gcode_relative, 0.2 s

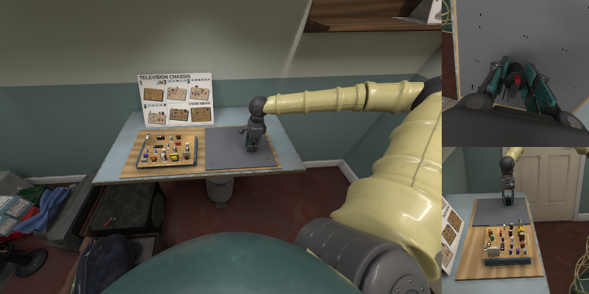R 578 -416 44, 0 1 -100, 93 -36 0, 32. Camera 123 -35 628, 63 -29 -72, -42 -91 0

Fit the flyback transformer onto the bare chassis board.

G91 G1 X-0.2 Y0.6 Z2.4 A0.2 B0.0 C0.0 S22.9
